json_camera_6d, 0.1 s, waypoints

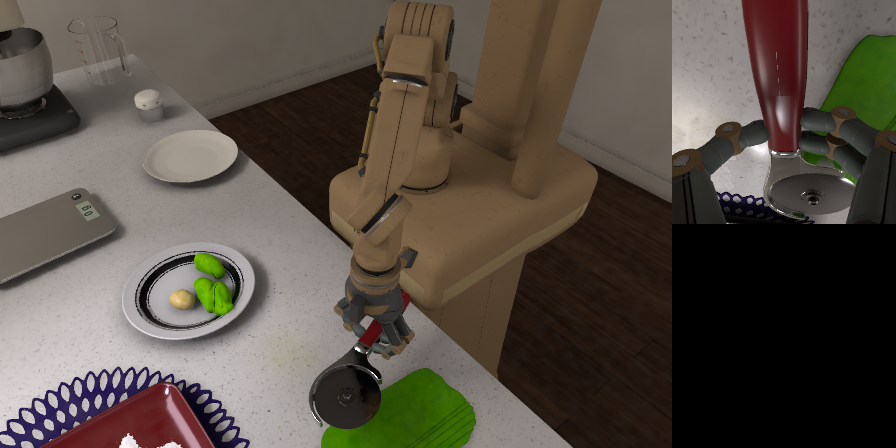R 47 160 726, 0 76 65, 81 38 -45, 18, tips 0 -16 109, 10 16 108, -10 15 109. Camera 654, 0 -75 -66
{"arm": {"position": [0.047, 0.160, 0.726], "rotation": [0.589, -0.527, 0.613, 0.808, 0.385, -0.446], "gripper": 0.018, "thumb": [0.000, -0.016, 0.109], "index": [0.010, 0.016, 0.108], "middle": [-0.010, 0.015, 0.109]}}

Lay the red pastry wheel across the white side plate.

{"arm": {"position": [0.047, 0.154, 0.720], "rotation": [0.588, -0.529, 0.612, 0.809, 0.385, -0.444], "gripper": 0.003, "thumb": [0.000, -0.001, 0.098], "index": [0.010, 0.006, 0.103], "middle": [-0.010, 0.002, 0.102]}}
